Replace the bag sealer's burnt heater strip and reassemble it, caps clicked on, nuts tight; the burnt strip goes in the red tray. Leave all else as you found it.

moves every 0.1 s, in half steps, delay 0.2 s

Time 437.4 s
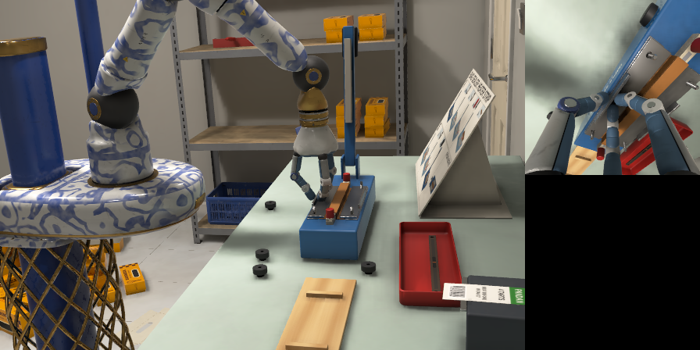C516 R523606562501600500597499476010t500486646i509507645m489507645e460491562

R475458538498500501500t500491500i510505501m492504501
R457478569497502502500t500490500i512506501m490505501
R446490585497502502500
R442496588497500502500t500496501m495503501
R442500588497500502500
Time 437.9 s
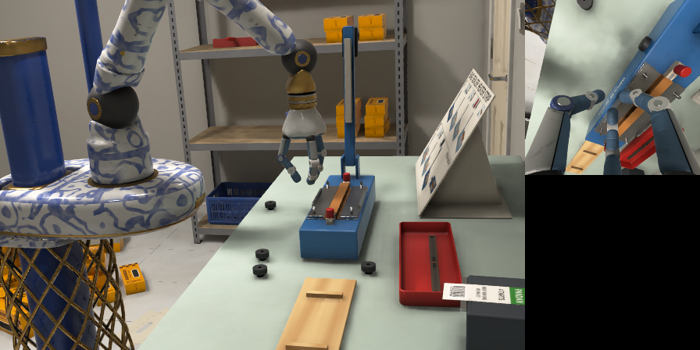C516 R515598575501600498597499475030t500476646i519512646m480511646e452483571

R445502588497500502500
R445508588497500502500
R449522579497502502500
R464552555
R481578529499500503500
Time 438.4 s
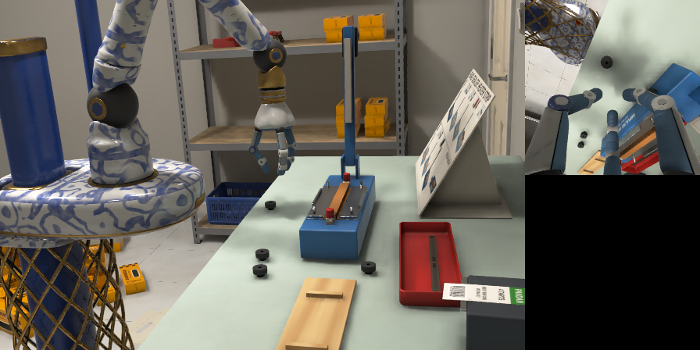C516 R501599596500600494597498475034t500475647i521513646m478513647e447479582

R493576512
R498558504e547528498
R497528499
R499508498
R500500500
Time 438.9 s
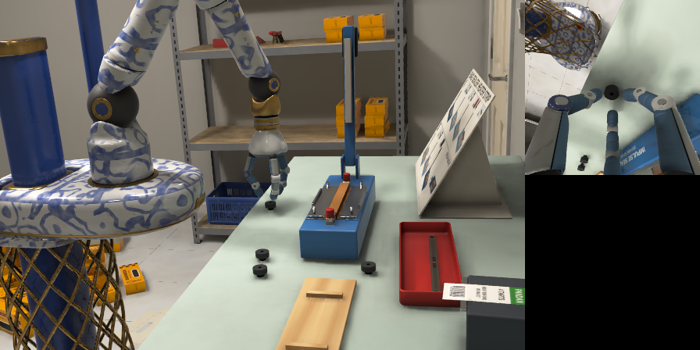C516 R497617602498600493597500474034t500475647i521513646m478513647e460485585

hold
hold
hold
R499512498
R496524498
R497526499
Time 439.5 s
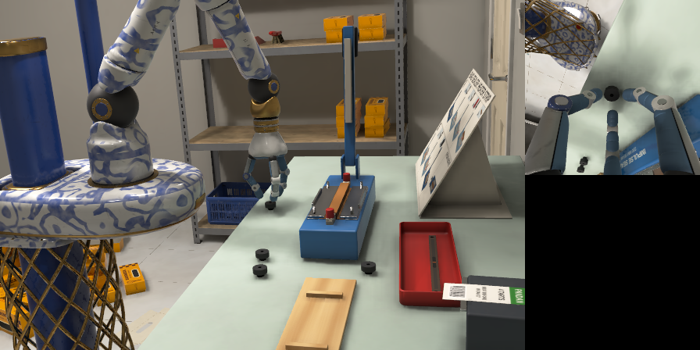C516 R497618602499600493597499474034t500475647i521513646m478513647e461486585

R497522499
R499512498
R500504500
R500500500
Rt500506500i497498501m504497500
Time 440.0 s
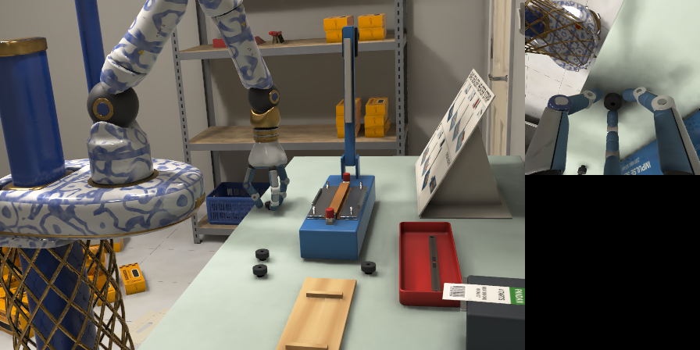C516 R496623602499600493597499474034t500475647i521513646m478513647e465488586

hold
Rt500506500i496497500m505497500
Rt500506500i495497500m505497500
Rt500506500i495497500m505497500
Rt500502499i498499499m502499499
Rt500505497i494496496m507496496
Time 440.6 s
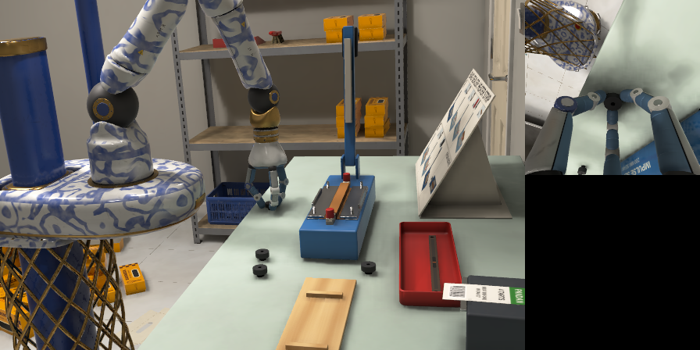C516 R497622602499600493597499474023t500482648i518511647m483510647e464488586

Rt500508495i490494494m511494494
Rt500510495i489493494m512493494
Rt500509496
hold
Rm510493495
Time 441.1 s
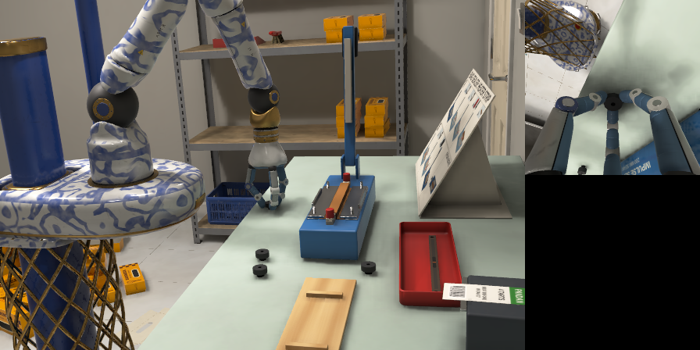C516 R497622602499600493597499474021t500483646i517510646m484510646e465488586

hold
R500486500500490500500
R500462500500472500500
R500436500500448500500
R502416499500428500500
R512416492500414500500
R522430483499404503500
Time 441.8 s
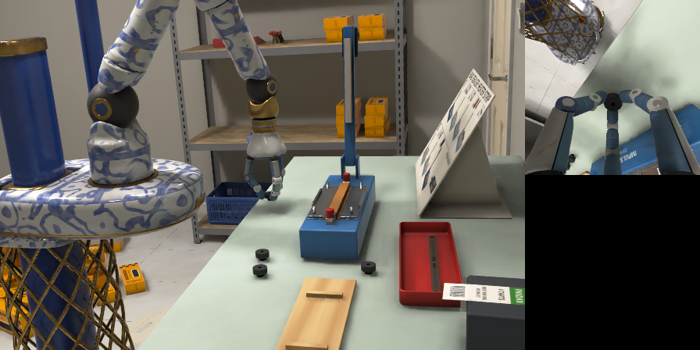C516 R497612602501600493600499503021t500483646i517510646m484509646e454482582

R537450476499396503500e478496455
R550470470501394502500
R555486464500394500500
R559496462500394500500
R559498462500394500500
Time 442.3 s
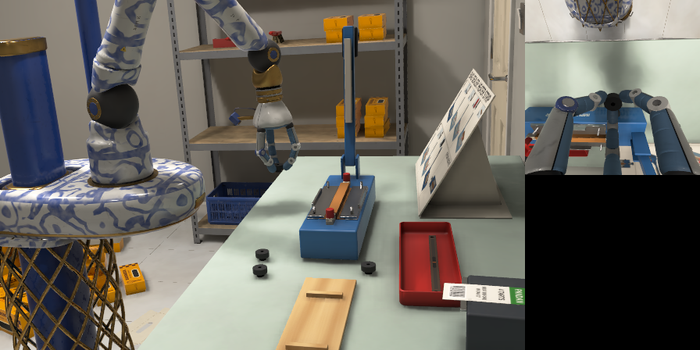C516 R504598597505600496565500576021t500483646i517510646m484509646e448480573

R560500461500394500500e529554419
R560500461500394500500e531562420
R560500461501396497500e530566428
R554504465501408497500
R540512474499428498500
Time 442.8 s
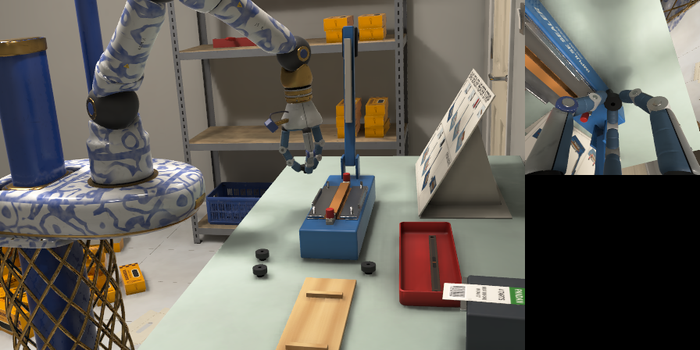C516 R522597586505600503461499592021t500483646i517510646m484509646e457497549

R526512485499454498500
R511506495499480498500
hold
hold
hold
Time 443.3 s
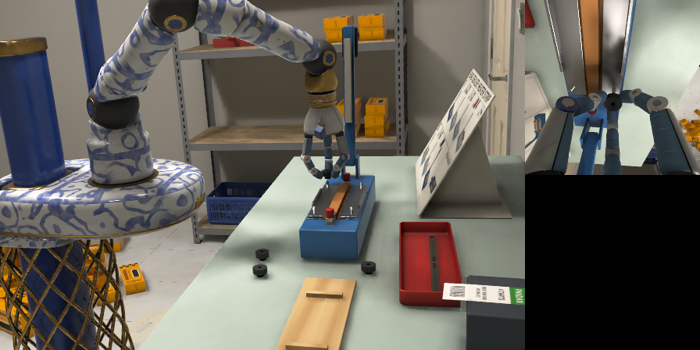C516 R530600581503600506424499565021t500483646i517510646m484509646e461505543

R499502498t500512495i486491493m515491492
R499504498t500513494i485491492m515490491
R500508500i484491492
R500510500m515490491
R500510500
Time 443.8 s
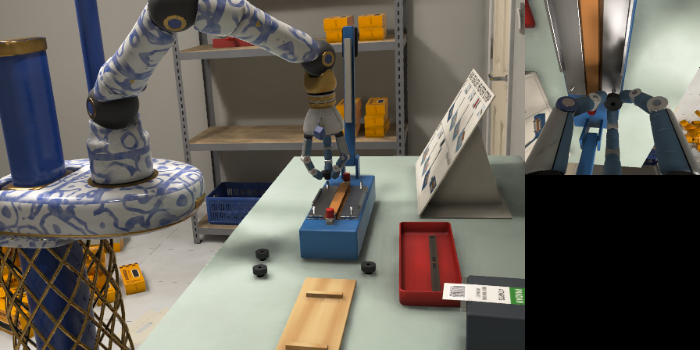C516 R530600581504600505424500565020t500483646i517510646m485509646e461505543

R500510500
R500512500
R500512500
R499512498
R499510498
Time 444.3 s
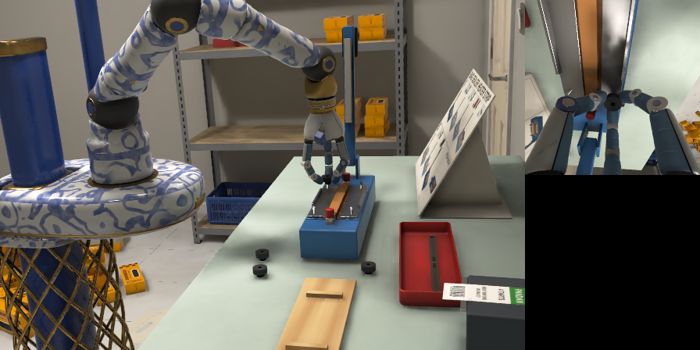C516 R530603581504600505424499565020t500483646i516510646m484509646e462506543

hold
Ri486489492
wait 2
R499502498502548503500
R499502498504598507500
R499502498504618507500e501472531
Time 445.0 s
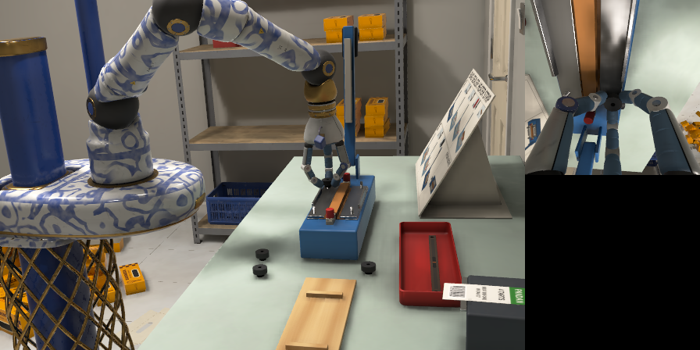C516 R530605581504600505424500565020t500483646i516510646m484509646e463507543

R499502498504620507500
R500502500504620507500
R500500500504620507500
R500500500504620507500
R500500500506618506500i484491491
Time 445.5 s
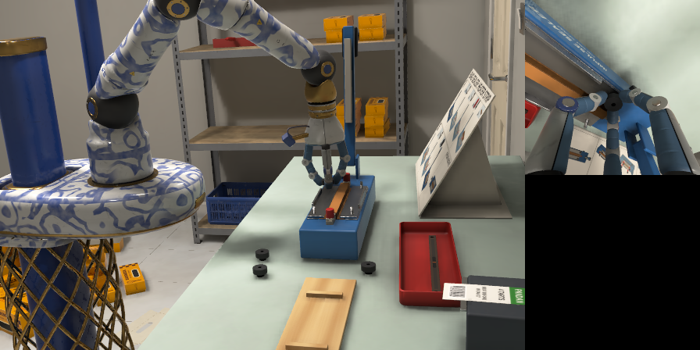C516 R530605580504600505516494599020t500483646i517509646m485509646e463499552

R498500501506616506500e501486531
R498500501504616507500
R501500502505618508500
R501500502506618506500
R501500502506618506500i482492490m513489492
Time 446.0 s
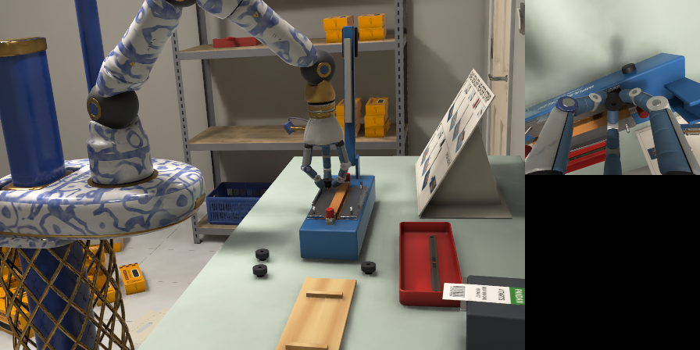C516 R529605580504600505598496518020t500483646i517509647m485509646e464493564

R501500502504616507500
R503500501504618507500
R503500501504618507500e504494528
R503500501503616505500
R502500499503618505500i484491492m514491493
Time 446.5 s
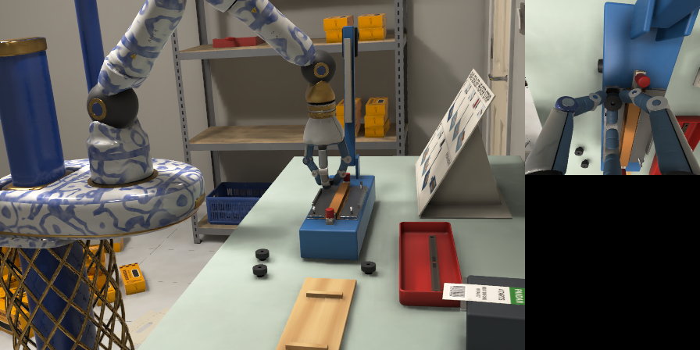C516 R529605580503600505559502419020t500482647i516509646m484508645e465491574

R502500499505618504500
R502500499506618506500
R502500499504616507500
R502500499504618507500
R502500499504618507500e503500527
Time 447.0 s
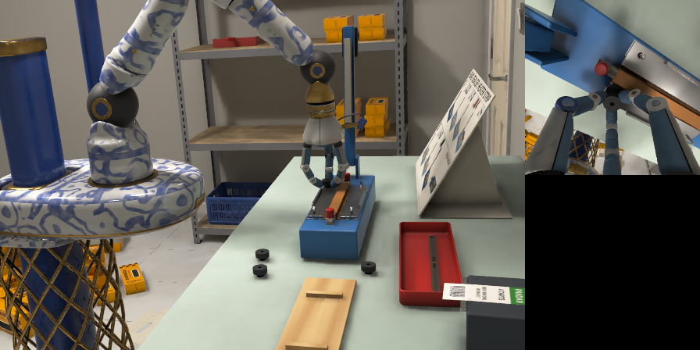C516 R529605581504600506453507412020t500482647i516509646m484508646e466489583

R502500499504610507500t500511495i490493494m512494494
R502500499501570504500t500504498i496497498m504498498
R502498499498518501500t500499500i501500500m500500499
R501496497498456497500t500498500i501500500m499500500
R499492498497406495500t500498500i501500500m499500500
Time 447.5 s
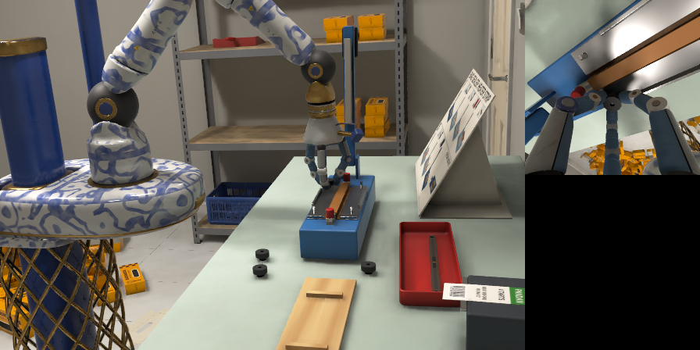C516 R530605581504600505402505479022t500482647i516510646m483509646e466489589

R498490501496386493500t500498500i502500500m499501500
R498492501496382493500t500497500i503501500m498502500
R499496498496382493500e495500463
R500498500496382493500t500498500m499501500
R500498500496382493500
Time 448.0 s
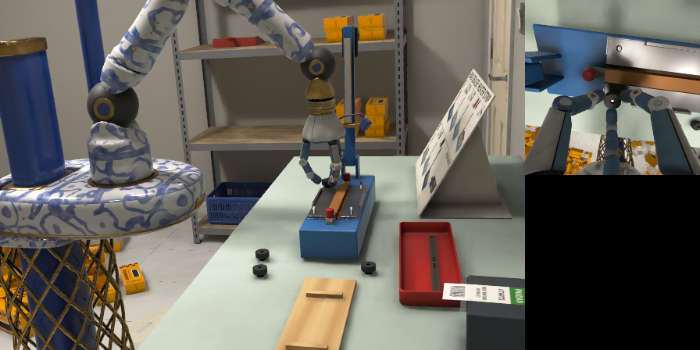C516 R529603581504600505457506410028t500478647i519511646m480510646e464489581

R498498501496382493500i501500500m500501500
R500498500497382495500
R499498498497382495500
R500500500496382493500e495508460
R498500501496382493500
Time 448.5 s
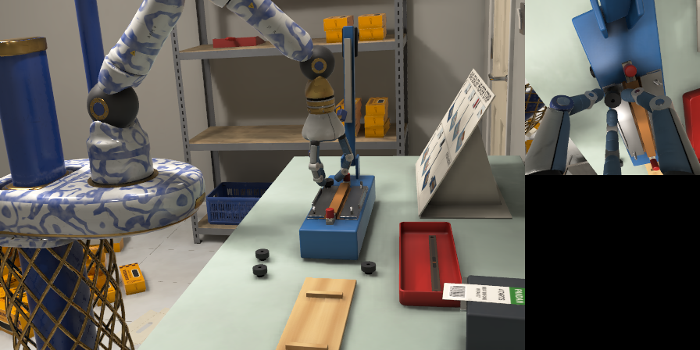C516 R529602581504600505563502422031t500476647i520512646m480512646e463490573

R500500500496382493500
R500500500496382493500
R500500500497384495500
R500498500497384495500
R500500500496382493500e497520459
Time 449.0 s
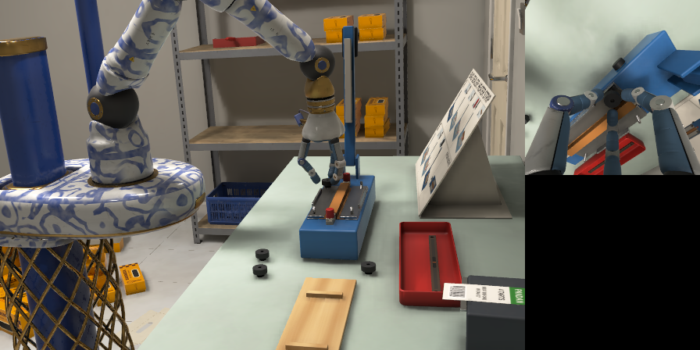C516 R529603581504600505597495523031t500476647i520512646m480512647e462493563

R499500498496382493500
R500502500496382493500
R501506502496382493500t500504499i498499500m502499500
R500508500496384493500t500506499i496498500m504498500
R500508500496392493500t500506500e500530460
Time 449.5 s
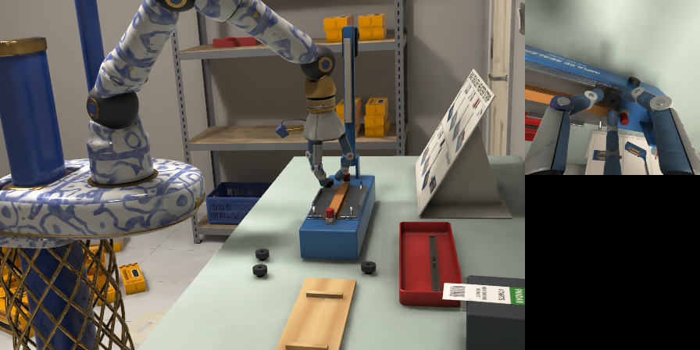C516 R529603581504600505521494598031t500477647i520512646m480512647e462498553

R499504498497432495500t500505500i496498500m504498500
R500502500499476498500t500501500i499499500m501499500
Rt500504497i493495496m507496496
Rt500509495i488493493m513493493
R500500500500508500500t500512494i485491491m516491491
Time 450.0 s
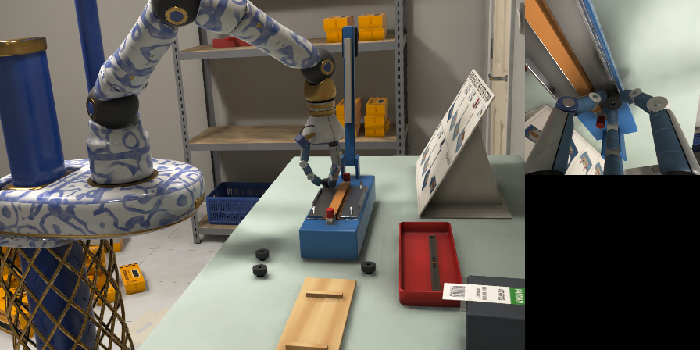C516 R529604581504600505459497591023t500481647i517510647m482510647e462503547

R500500500502550503500
R500498500503594505500
R500498500504614507500t500512495i485493493
R500498500506616506500i485494493
R500498500504618507500
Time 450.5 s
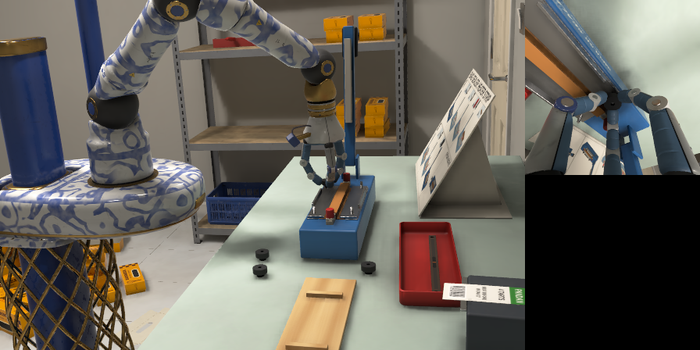C516 R529604581504600505505495600020t500483646i516508645m484510646e463499553

R501498502504618507500e503482534
R501498502504618507500t500511495i484493492m514489492
R500498500504618507500
R500498500504618507500
R500498500506616506500
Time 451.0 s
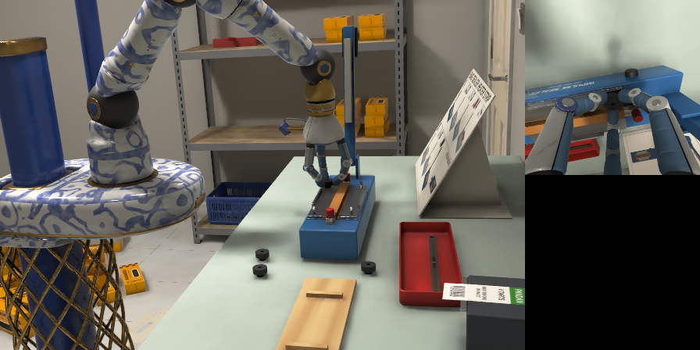C516 R529604581504600505587494549020t500483646i517509646m484510646e463494561

R500498500506616506500
R499498498504618507500
R499498498504618507500e502494529
R499498498504618507500i483494491m513490493
R499498498504618507500
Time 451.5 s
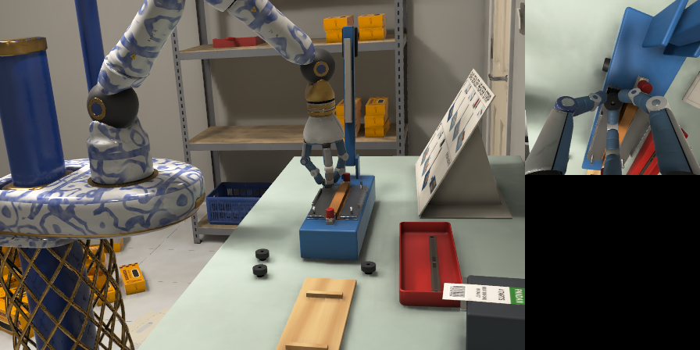C516 R529604581504600506575501434020t500483646i517508646m484510645e464490573

R499498498504616507500
R499498498504616507500
R497498499504618507500
R497498499504618507500
R497498499504616507500e502498525
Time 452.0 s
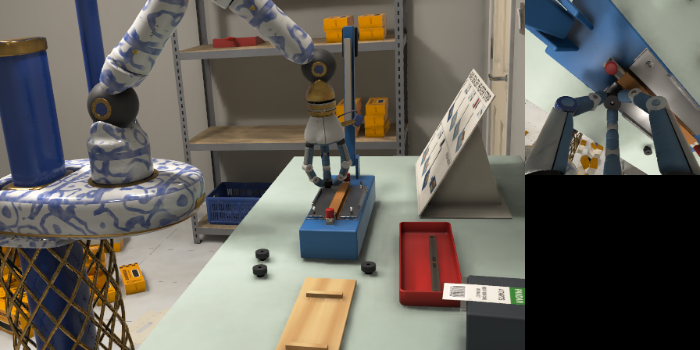C516 R530604581504600506474507404020t500482646i516508646m484509645e465489582

R497498499504618507500
R497498499504610507500t500510495i488496495m510493495
R498498501502570503500t500503499i496499499m504498499
R498496501498518501500t500499500i501500500m500501500
R498494501496456498500t500499500i501500500m499501500
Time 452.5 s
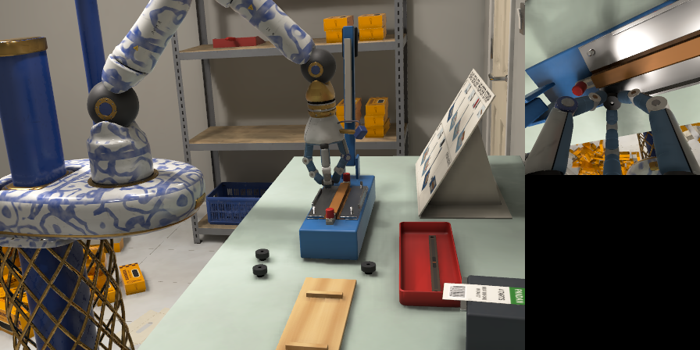C516 R530604580504600506403505475021t500482647i516508646m483509646e466489589

R498492501497406495500t500499499i502501499m499501499
R497492499497386495500t500498499m498501499
R499494498496382493500i502501500
R500498500496380493500t500497500m499501500e494500461
R500500500496382493500i502502501m499501501
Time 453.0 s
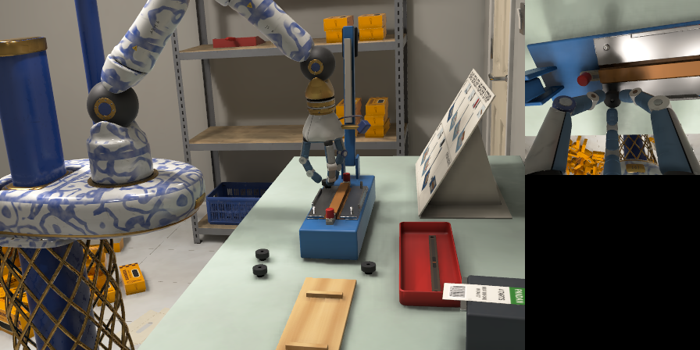C516 R529603581504600505438506422026t500479646i518509645m481510646e464488584

R500500500496382493500m499501501
R500500500496382493500
R500498500497382495500
R499498498497382495500
R500500500496382493500
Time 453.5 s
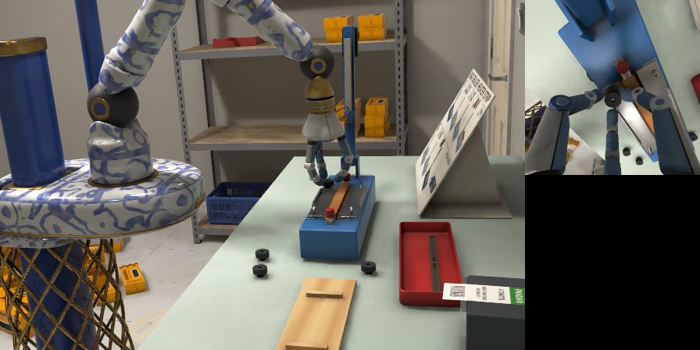C516 R529602581504600505544503410030t500477646i520511646m480511646e463489575

R500500500496382493500
R500500500496382493500e497512459
R500500500496382493500
R500500500497382495500
R500500500497382495500
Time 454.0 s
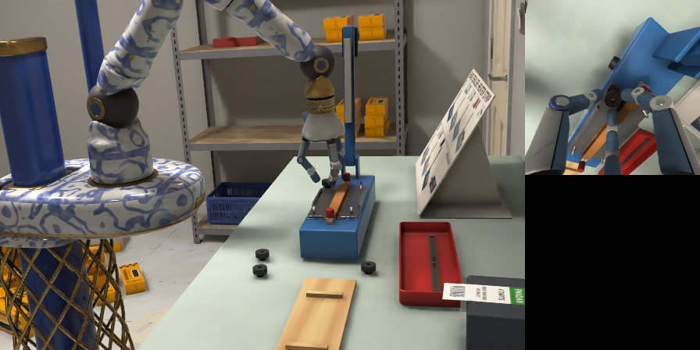C516 R529602581504600505599497489031t500477646i520511646m480511646e463491568

R500500500496384493500
R500500500496382493500
R500502500496382493500e499526455
R500506500496382493500t500502500i498499500m502499500
R500508500496382493500t500504500i496498500m504498500
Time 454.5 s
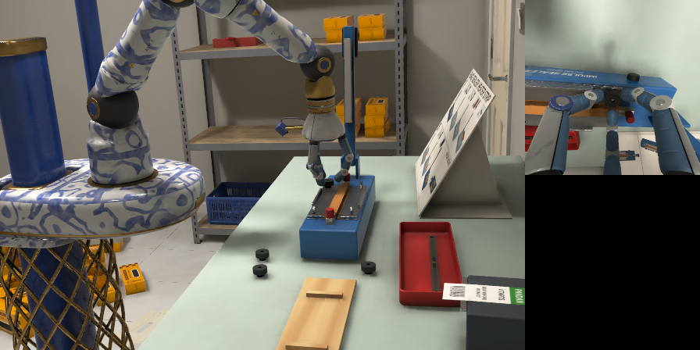C516 R529603581504600505543494590031t500477646i520511646m480511646e462497555

R498508501496392493500t500504500m504498500
R500504500497432495500t500504500i496498500m504498500
R500500500499476498500t500499500i496498500m500501500
R500500500t500499500i499499500
Rt500505498i495497497m507496497
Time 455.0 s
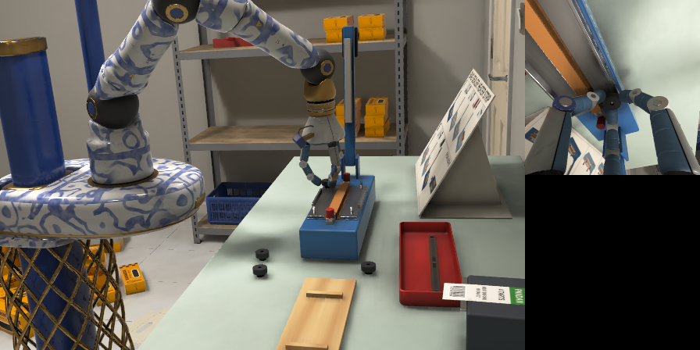C516 R529604581504600505460497592024t500480647i517510646m482510647e462502548

R500500500500510500500t500509497i491495495m511494495
R500500500502550503500t500507497i493496496m509495496
R500500500503594505500t500507497i492495496m510495495
R500500500504614507500t500507497i490495495m511493495e502478532
R500498500504618507500t500508497i487495494m512491494
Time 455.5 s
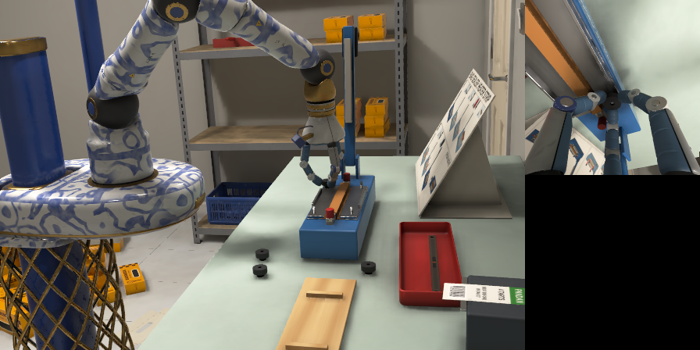C516 R529604581504600505483495599021t500482646i516508646m484510646e463499552

R500498500504618507500t500510496i485495493m513490493
R500498500504616507500t500511495i483494492m514489492
R500498500506616506500i483493491
R499498498504618507500i483494491m515489491
R499498498504618507500t500511495e502488532
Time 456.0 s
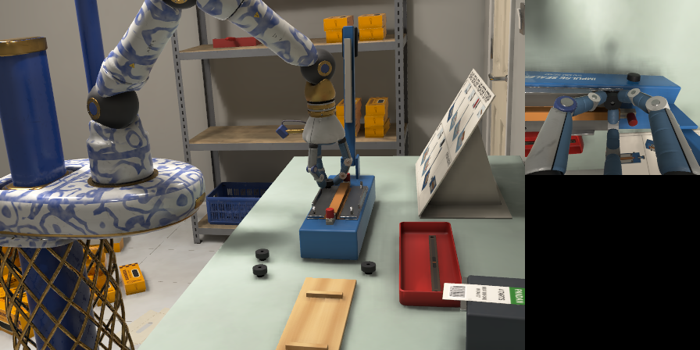C516 R529604581504600505581494558020t500482646i516508646m485510646e463494562

R499498498504616507500
R499498498504616507500
R499498498504618507500i482495491m513488492
R499498498504618507500
R499498498504618507500
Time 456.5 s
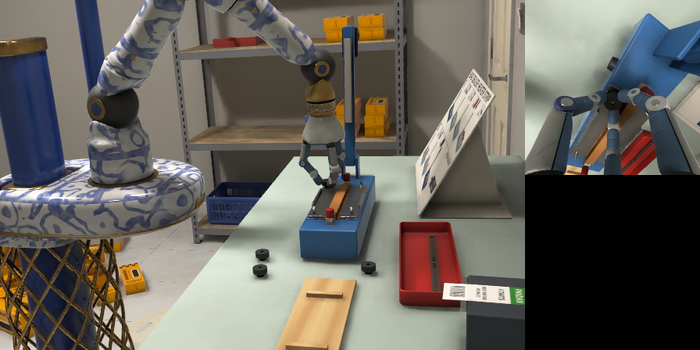C516 R529604581503600505588499453020t500482646i516508646m485510646e464491572

R499498498504618507500
R497498499504618507500e500494526
R497498499504618507500
R497498499504618507500
R497498499504618507500
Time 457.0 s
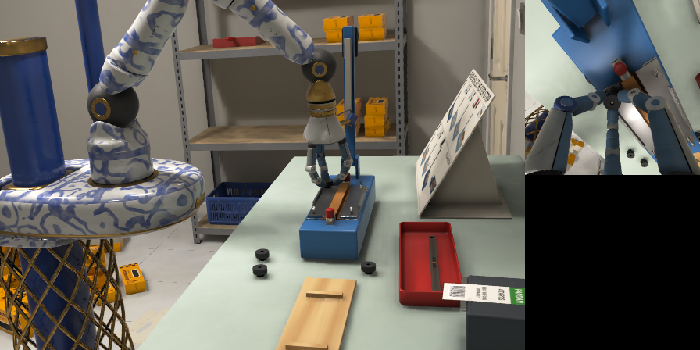C516 R530604581503600506496506400020t500481646i516508646m485509646e465489580

R497498499504616507500
R497498499504616507500t501513494i482497492m513490493
R498498501503610505500t500510495i487496494m511493494
R498498501502570503500t500503498i496499498m504498498
R498496501501518502500t500499500i501500500m501500500
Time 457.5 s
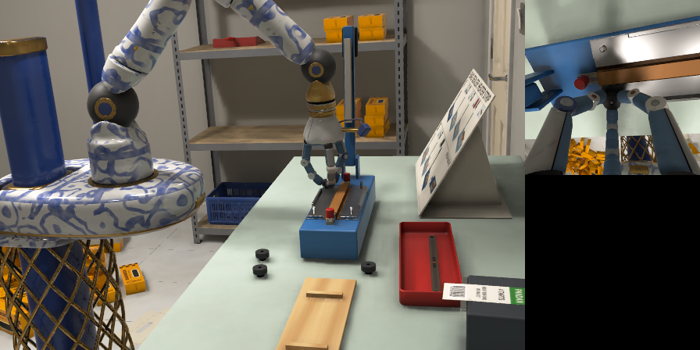C516 R530604580504600506413506450020t500481646i515508645m484509646e466489587

R498494501499456498500t500499500i502501500m499500500
R498492501496406493500t500499500m499501500e490496470
R499492498496384493500t500498500i502501500m498501499e490496463
R499494498496380493500e493498467
R500498500496382493500t500498500
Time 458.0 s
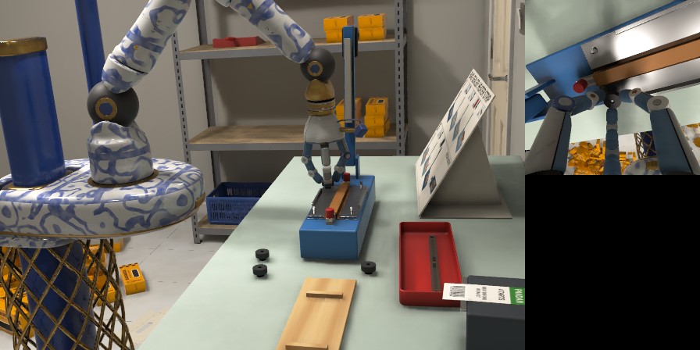C516 R529603581504600506422507438025t500479647i518509646m482510646e465488585

R500498500496384493500i501501500m499501500
R500500500496382493500i501502500m499501501
R500500500496382493500m499501501
R500500500496382493500i501501501m499501501
R500500500496382493500e498508461
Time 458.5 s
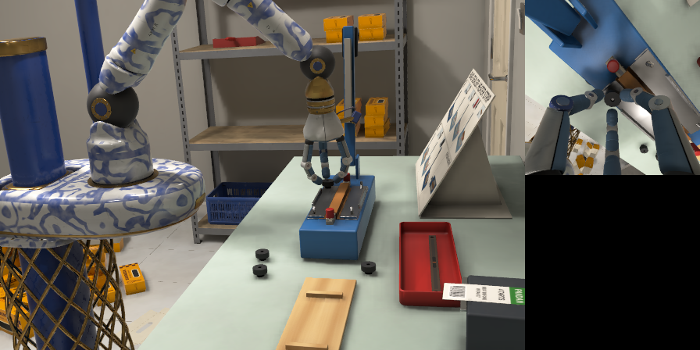C516 R529603580504600505523504403029t500477647i519511646m480511646e464489578

R500500500496382493500
R499500498497384495500
R500500500497384495500
R500500500496382493500
R500500500496382493500
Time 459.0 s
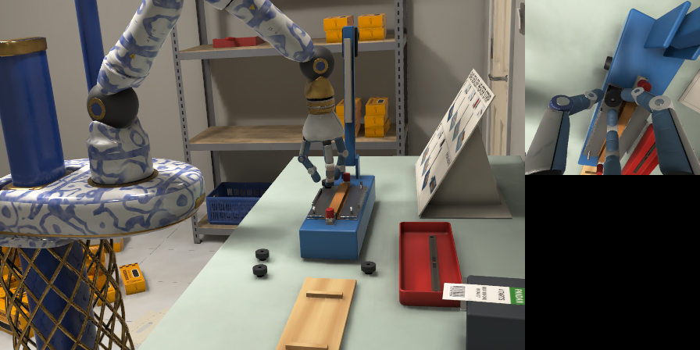C516 R529603581504600505598498478031t500477647i520511647m480512647e463491568

R500500500496382493500e497518459
R500500500496382493500
R500500500496382493500
R500500500496382493500
R500500500496384493500
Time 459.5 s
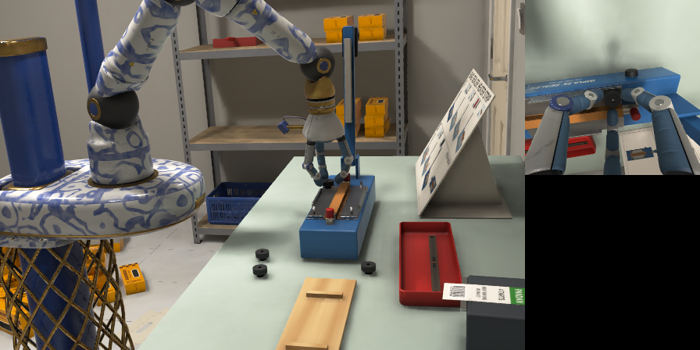C516 R529603581504600505562493578031t500477647i520511647m480512647e462495558

R500504500496382493500e500528457
R500506500496382493500t500503500i497498500m503499500
R500508500496384493500t500505500i495497500m505497500
R498508501496392493500t500505500i495497500
R498504501497432495500t500505500i494497500m502499500
